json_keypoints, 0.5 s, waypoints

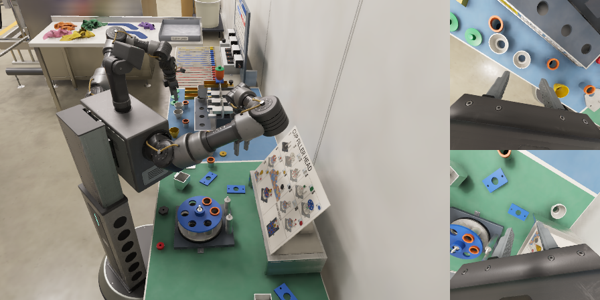R 411 -300 1017, 0 0 -100, 100 -5 0, 48. L 532 345 970, 10 -4 -99, -33 -95 1, 62. Base. Camera -386 -961 1869, 56 53 -64, 71 -71 3
{"right": {"points": [411.1, -299.6, 1137.4, 376.9, -298.5, 1017.4, 444.9, -301.7, 1017.4]}, "left": {"points": [520.7, 349.2, 1089.2, 518.8, 305.8, 970.1, 545.5, 383.3, 969.6]}, "base": [0.0, 0.0, 0.000]}

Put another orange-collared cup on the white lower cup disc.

{"right": {"points": [410.9, -300.0, 1137.5, 376.6, -298.9, 1017.6, 444.7, -302.1, 1017.5]}, "left": {"points": [626.4, 411.9, 1001.3, 649.1, 366.3, 885.2, 664.3, 446.9, 885.5]}, "base": [0.0, 0.0, 0.001]}
